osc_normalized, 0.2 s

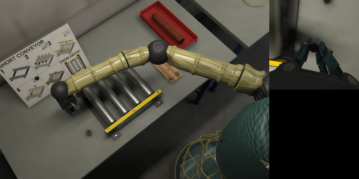R 945 70 66, 0 1 -100, 55 83 0, 25. Base. Camera 457 398 1371, 15 -38 -91, -94 -35 -1

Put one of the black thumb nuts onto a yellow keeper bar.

[-0.003, 0.002, 0.035, 0.000, 0.000, 0.000, 1.00, 0.000, 0.000, 0.000]
